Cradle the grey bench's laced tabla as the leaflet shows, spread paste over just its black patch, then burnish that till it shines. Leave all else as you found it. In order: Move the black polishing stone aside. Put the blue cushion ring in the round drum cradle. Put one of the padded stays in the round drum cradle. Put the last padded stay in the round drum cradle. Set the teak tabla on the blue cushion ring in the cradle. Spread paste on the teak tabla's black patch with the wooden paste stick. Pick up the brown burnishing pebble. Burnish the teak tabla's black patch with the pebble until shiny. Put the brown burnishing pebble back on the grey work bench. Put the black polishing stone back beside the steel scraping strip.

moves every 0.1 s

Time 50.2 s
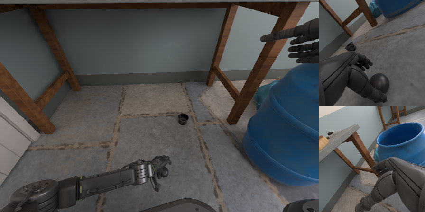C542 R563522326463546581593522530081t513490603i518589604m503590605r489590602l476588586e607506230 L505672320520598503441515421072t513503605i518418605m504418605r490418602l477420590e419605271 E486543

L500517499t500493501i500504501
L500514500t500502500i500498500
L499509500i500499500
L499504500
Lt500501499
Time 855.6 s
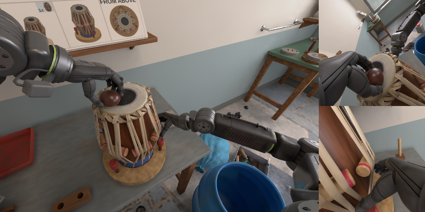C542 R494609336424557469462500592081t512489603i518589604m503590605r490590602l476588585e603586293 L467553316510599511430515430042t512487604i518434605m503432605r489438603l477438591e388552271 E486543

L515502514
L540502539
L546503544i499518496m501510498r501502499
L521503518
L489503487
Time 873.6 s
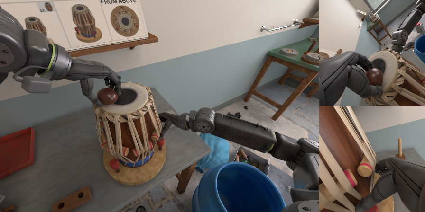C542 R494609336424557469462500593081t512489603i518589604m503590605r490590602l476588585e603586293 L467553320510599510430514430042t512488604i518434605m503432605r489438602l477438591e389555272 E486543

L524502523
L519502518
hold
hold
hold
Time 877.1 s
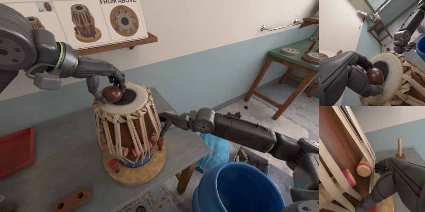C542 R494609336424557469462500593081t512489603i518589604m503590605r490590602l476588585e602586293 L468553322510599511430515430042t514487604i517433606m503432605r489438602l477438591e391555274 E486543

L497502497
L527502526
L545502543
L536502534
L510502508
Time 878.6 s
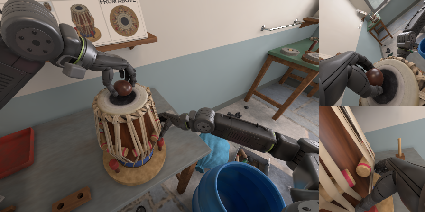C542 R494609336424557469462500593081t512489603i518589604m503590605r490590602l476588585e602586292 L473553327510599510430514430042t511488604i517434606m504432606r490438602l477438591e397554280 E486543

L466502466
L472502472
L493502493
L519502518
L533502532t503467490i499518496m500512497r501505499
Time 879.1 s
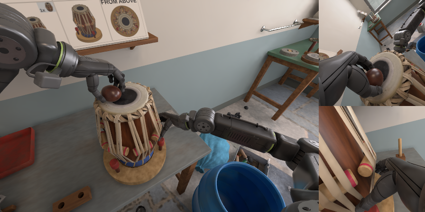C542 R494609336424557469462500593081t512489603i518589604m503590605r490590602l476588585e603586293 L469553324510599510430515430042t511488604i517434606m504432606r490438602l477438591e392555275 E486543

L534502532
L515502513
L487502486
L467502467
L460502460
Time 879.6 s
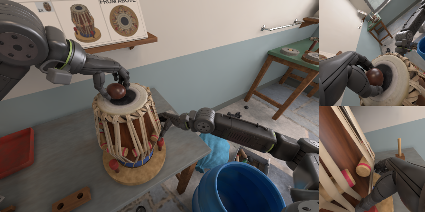C542 R494609336424557469462500593081t512489603i518589604m503590605r490590602l476588585e602586292 L469553323510599511430515430042t512488604i518434605m504432605r490438602l477438591e394555277 E486543

L477501477
L507501506
L532502531
L545502544
L531502529
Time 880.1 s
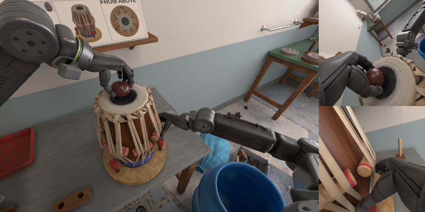C542 R494609336424557469462500593081t512489603i518589604m503590605r490590602l476588585e602586293 L475553329510599510430514430042t512488604i518434605m504432605r490438602l477438591e396554279 E486543

L500502498
L470502469
L453502453
L465502465
L494502494
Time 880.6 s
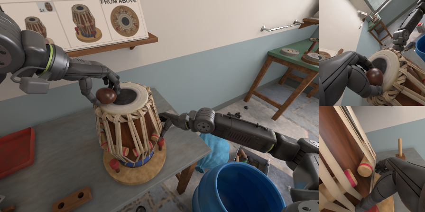C542 R494609336424557469462500593081t512489603i518589604m503590605r490590602l476588585e603586293 L465553319511599511430515430042t512488604i518434605m504432605r490438602l477438591e389556272 E486543

L524502523t503467490r500505499
L542502541
L536503533
L512502509
L484502483
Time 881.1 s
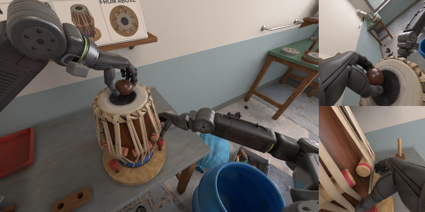C542 R494609336424557469462500593081t512489603i518589604m503590605r490590602l476588585e602586292 L474553329510599510430514430042t513488604i517434605m504432605r489438602l477438591e398554281 E486543

L464502464
L465502466
L482502482
L508502507
L530502529
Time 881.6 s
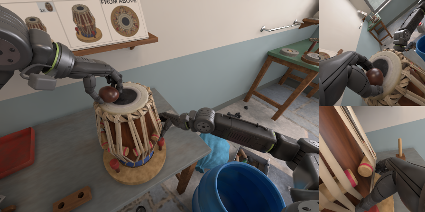C542 R494609336424557469462500593081t512489603i518589604m503590605r490590602l476588585e603586293 L466553321510599511430515430042t513488604i517434605m504433605r489438602l477438591e391556274 E486543

L532502530
L516502514
L499502497
hold
hold
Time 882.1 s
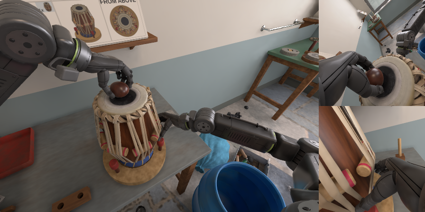C542 R494609336424557469462500593081t512489603i518589604m503590605r490590602l476588585e602586293 L472553327510599510430514430042t513488604i517434605m504432605r489438602l477438591e395555279 E486543

hold
hold
L496502496
L482502482
L469502470499500501500t500467489
L475502476
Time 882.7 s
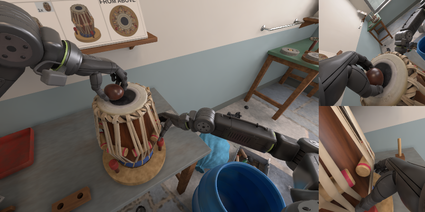C542 R494609336424557469462500592081t512489603i518589604m503590605r490590602l476588585e602586292 L467553322510599511430515430042t513488604i517434605m504432605r489438602l477438591e391555274 E486543

L494502495
L520502520
L535502534
L530502528
L513502511
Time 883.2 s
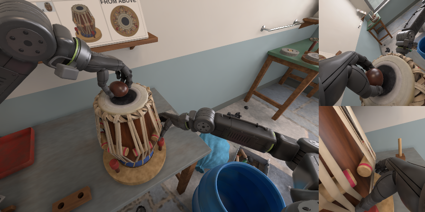C542 R494609336424557469462500593081t512489603i518589604m503590605r490590602l476588585e603586293 L472553327510599509430513430042t512488604i517434605m504432605r489438602l477438591e397554280 E486543

L486502485
L469502468
L468502468
hold
L506501506
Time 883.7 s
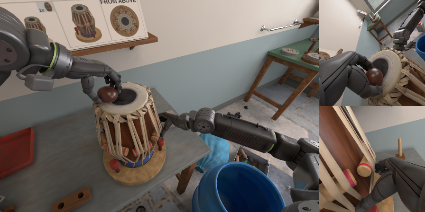C542 R494609336424557469462500593081t512489603i518589604m503590605r490590602l476588585e603586293 L465553320510599511430514430042t512488604i517434605m504432605r489438602l477438591e389555272 E486543

L527502527
L534502533
L527502524
L501502498
L476502475
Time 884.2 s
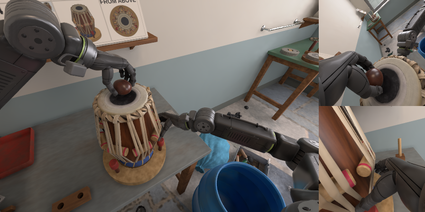C542 R494609336424557469462500593081t512489603i518589604m503590605r490590602l476588585e602586292 L474553329509599509430513430042t512488604i517434605m504432605r489438602l477438591e397554280 E486543

L463502463
L466502466t503467490i500518496m500512498
L492502492
L520502520
L540502538
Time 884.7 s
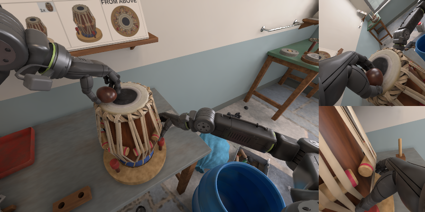C542 R494609336424557469462500593081t512489603i518589604m503590605r490590602l476588585e603586293 L467553322510599510430514430042t512488604i518434605m503432605r489438602l477438591e391555274 E486543

L540502538
L514501511
L482502481
L459502459
L455502456
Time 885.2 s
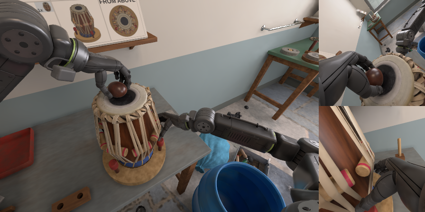C542 R494609336424557469462500593081t512489603i518589604m503590605r490590602l476588585e602586292 L469553325510599510430514430042t512488604i518434605m503432606r489438602l477438591e392555276 E486543

L480501480
L512502512
L538501537
L545502542
L523502520
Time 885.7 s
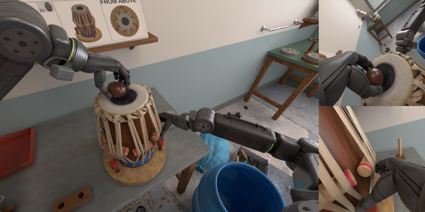C542 R494609336424557469462500593081t512489603i518589604m503590605r490590602l476588585e602586293 L472553328509599509430513430042t512488604i518435605m503432606r489438602l477438591e396554279 E486543

L494502492
L468502468
L459501459
L474501474
L499501498
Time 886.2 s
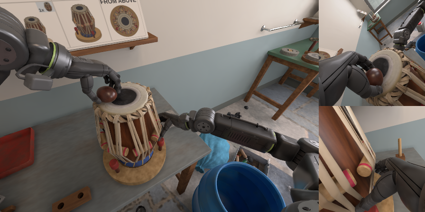C542 R494609336424557469462500593081t512489603i518589604m503590605r490590602l476588585e603586293 L465553321510599510430514430042t512488604i519434605m503432606r489438602l477438591e389555272 E486543

L525502524
L538502536
L528502526
L507502505
L481502480
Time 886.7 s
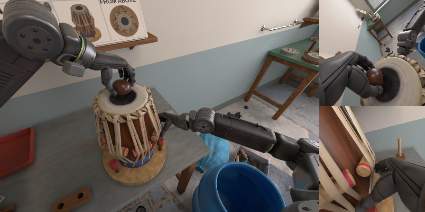C542 R494609336424557469462500593081t512489603i518589604m503590605r490590602l476588585e602586292 L473553329509599509430513430042t512488604i519434605m503432606r489438602l477438591e397554280 E486543

L466502466
L470502470
L485501486
L512501512
L530502530
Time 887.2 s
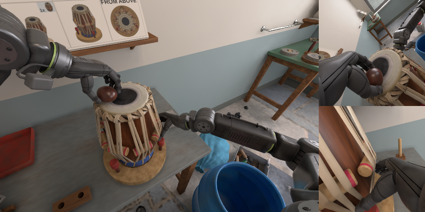C542 R494609336424557469462500593081t512489603i518589604m503590605r490590602l476588585e603586293 L466553322510599510430514430042t512488604i519434605m503432606r489438602l477438591e391555274 E486543

L532502530
hold
L494502492
L472502472
L466502466
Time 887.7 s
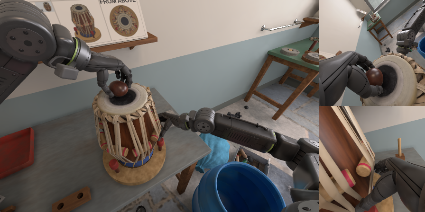C542 R494609336424557469462500593081t512489603i518589604m503590605r490590602l476588585e602586292 L470553326509599510430514430042t512488604i519434605m503432606r489438602l477438591e394555277 E486543

L473502473
L499502499
L524501524
L536502535
L532502530
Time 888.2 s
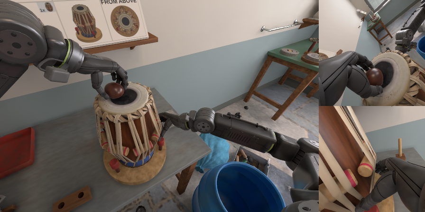C542 R494609336424557469462500593081t512489603i518589604m503590605r490590602l476588585e603586293 L471553327510599509430513430042t512488604i519434605m503432606r489438602l477438591e395554278 E486543

L505502503
L478502477
L461502462
L462501463
L488501488
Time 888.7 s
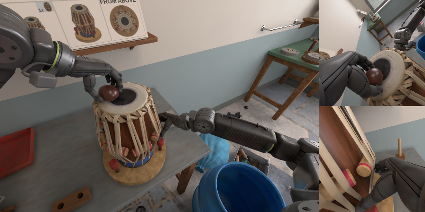C542 R494609336424557469462500592081t512489603i518589604m503590605r490590602l476588585e603586293 L464553321510599510430514430042t512488604i519434605m503432606r489438602l477438591e389556272 E486543

L519501518
L541502539
L544502542
L517502514
L484502483
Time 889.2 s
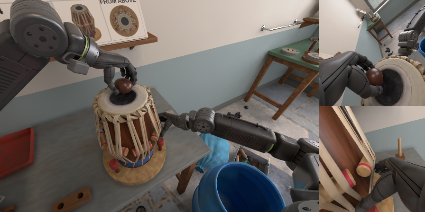C542 R494609336424557469462500593081t512489603i518589604m503590605r490590602l476588585e602586292 L474553331509599509430513430042t512488604i519435605m503433606r489438602l477438591e398554281 E486543

L459502460
L454501455
L479501478
L511501509
L536501535
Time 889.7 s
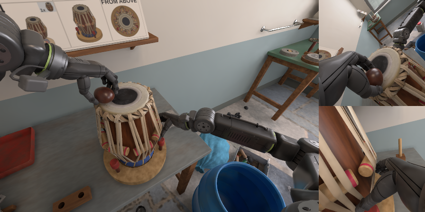C542 R494609336424557469462500593081t512489603i518589604m503590605r490590602l476588585e603586293 L464553321510599511430514430042t512488604i519435605m503432606r489438602l477438591e390555273 E486543

L543502541
L523502520
L498502495
L486502485
L488502488
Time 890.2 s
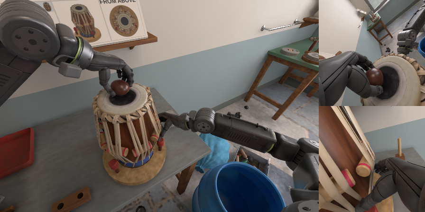C542 R494609336424557469462500593081t512489603i518589604m503590605r490590602l476588585e602586292 L472553328509599510430514430042t512488604i519434605m503432606r489438602l477438591e395554279 E486543

hold
hold
hold
L496502496
L482501482
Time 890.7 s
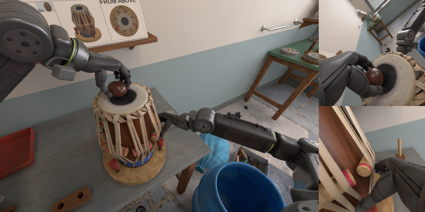C542 R494609336424557469462500593081t512489603i518589604m503590605r490590602l476588585e602586293 L470553327510599510430514430042t512487604i519434605m503432606r489438602l477438591e394555278 E486543

L470501470499501500500t503467490i497518496r502505499
L478501478
L499502499
L524501524499500500500
L537502536
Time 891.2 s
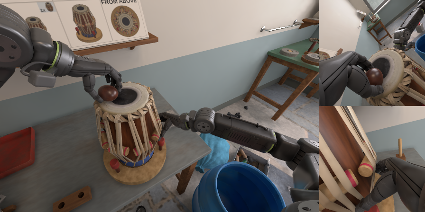C542 R494609336424557469462500593081t512489603i518589604m503590605r490590602l476588585e603586293 L467553324510599509429514431042t514488604i516434605m503433606r490438602l477438591e392555275 E486543

L527502526
L506501504
L480501479
L466501465t500467490i500518497m502511497r501504499
L470501470
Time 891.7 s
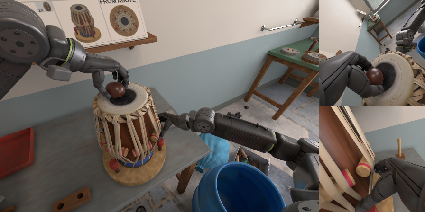C542 R494609336424557469462500593081t512489603i518589604m503590605r490590602l476588585e602586292 L468553325510599510430514430042t514488604i516434605m503433606r490438602l477438591e392555275 E486543

L487501487
L513501513
L531501530t499467490i500518496
L533502531
L521502519
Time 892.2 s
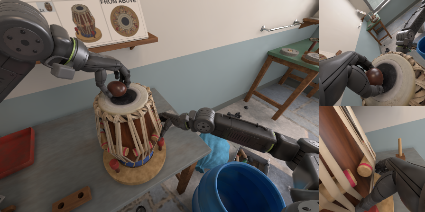C542 R494609336424557469462500593081t512489603i518589604m503590605r490590602l476588585e602586293 L472553329510599509429513430042t513488604i517435605m504433605r490438602l477438591e396555279 E486543

L495501494
L472501473
L464501464r500504500
L470501470
L496501495
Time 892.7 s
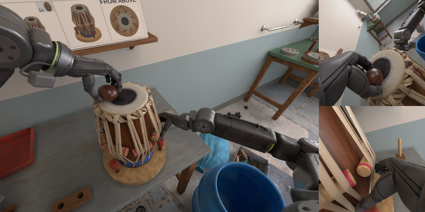C542 R494609336424557469462500592081t512489603i518589604m503590605r490590602l476588585e603586293 L464553322510599510430514430042t512488604i517435605m504432605r490437602l477438591e390556272 E486543

L523501522
L540502539
L540501538
L513501511
L481500480
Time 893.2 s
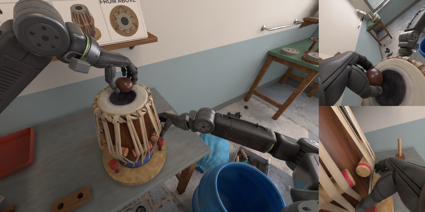C542 R494609336424557469462500593081t512489603i518589604m503590605r490590602l476588585e602586292 L475553332510599508429513430042t511488604i517435605m504432605r489437602l477438591e399554282 E486543

L458501459
L454501455
L478501479
L509501508t504467490m500512498r501506499
L534501533
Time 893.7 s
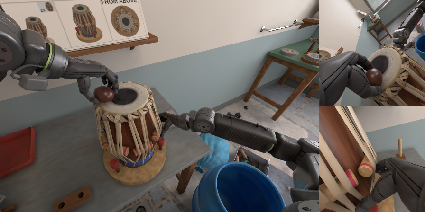C542 R494609336424557469462500593081t512489603i518589604m503590605r490590602l476588585e603586293 L465554322510599510430514430042t511488604i517435605m504432605r489437603l477438591e390556273 E486543

L543502541
L527501525
L503501501
L477500477
L463501463
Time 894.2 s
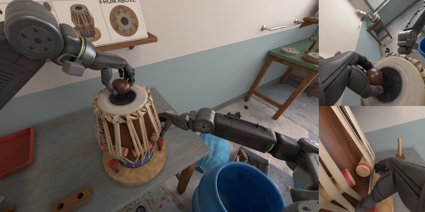C542 R494609336424557469462500593081t512489603i518589604m503590605r490590602l476588585e602586292 L472554329510599509429513430041t513488604i517435605m504433605r490438602l477438591e396555279 E486543

L467501468
L483501483
L509501509
L530501529
L537502536
